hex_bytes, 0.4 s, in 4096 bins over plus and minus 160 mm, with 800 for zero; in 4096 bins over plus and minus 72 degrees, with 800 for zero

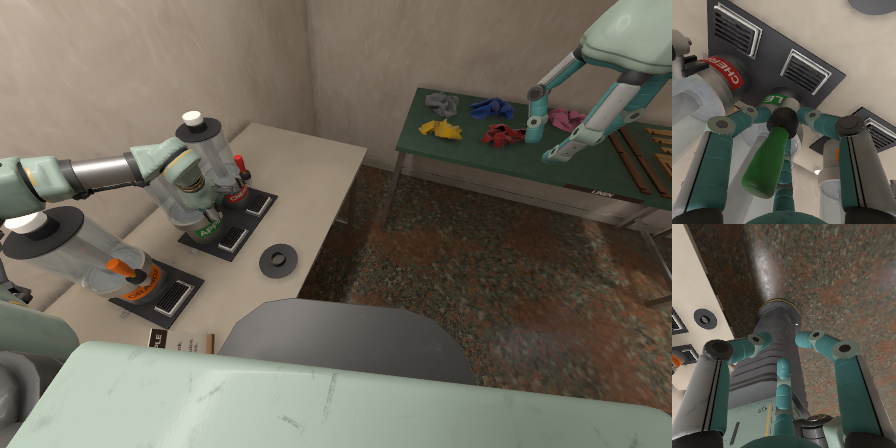R 286 174 257, 0 100 0, 50 0 -87, 32, tips 0 -24 147, 21 12 146, -21 12 146. L -374 520 435, -19 95 26, 56 32 -76, 34, tips 0 25 147, 22 -13 147, -20 -12 147. Base. Camera 1527, 0 81 59, 100 0 0

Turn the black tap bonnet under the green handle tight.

8077FE802800800800C6880080080080080080080080080081A7F67FF7FD6923D7B188008297FD8277ED8017BB7DA802800800800
